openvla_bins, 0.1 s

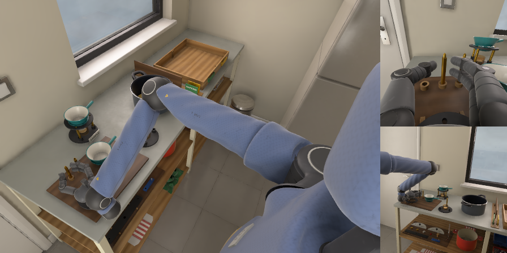R -518 196 982, -80 -46 38, 59 -54 60, 30, tips 0 -27 177, 15 25 178, -15 25 178. Base. Camera 1825, 8 -69 -72

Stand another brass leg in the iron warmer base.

128 128 128 128 128 128 51 128 128 128 128 128 128 128 128 128 128 128 128
